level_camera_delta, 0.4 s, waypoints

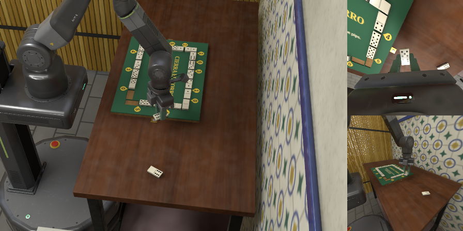R -27 1287 1142, 0 100 0, 46 -1 -89, 23. Base. Camera 1373, 1 75 66, 100 -1 0

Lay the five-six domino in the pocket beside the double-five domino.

R420504583501549500492 B500500500
